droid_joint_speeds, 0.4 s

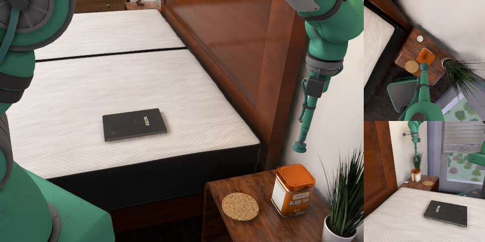R joints 31 34 21 69 -18 66 -49, 598 -327 203, -1 1 -100, 0 -100 -1, 40. Torso joints 391. Camera -56 -382 674, 72 42 -55, 51 -86 0

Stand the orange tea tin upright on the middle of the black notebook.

[0.00, 0.21, 0.04, -0.13, 0.05, -0.16, 0.05, 0.00, 0.000]
